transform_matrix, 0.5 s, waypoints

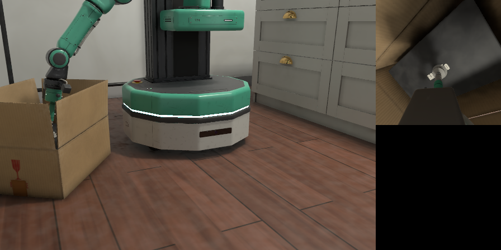R 148 -586 122, 5 -21 -98, -41 89 -21, 0. Camera 1374 -610 508, -87 39 -29, 41 91 0
matrix: -0.913 -0.405 0.052 0.148 -0.407 0.889 -0.209 -0.586 0.039 -0.212 -0.976 0.122; gripper: 0.000

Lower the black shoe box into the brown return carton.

matrix: -0.913 -0.406 0.049 0.148 -0.407 0.888 -0.216 -0.586 0.044 -0.217 -0.975 0.117; gripper: 0.040
